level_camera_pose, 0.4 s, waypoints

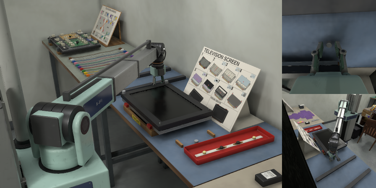R 47 808 1909, 0 100 0, 90 0 43, 36. Base. Camera 1632, -3 40 92, 100 6 0
R512702727500600500590500543036 B500500500

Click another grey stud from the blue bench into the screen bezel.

R512704727
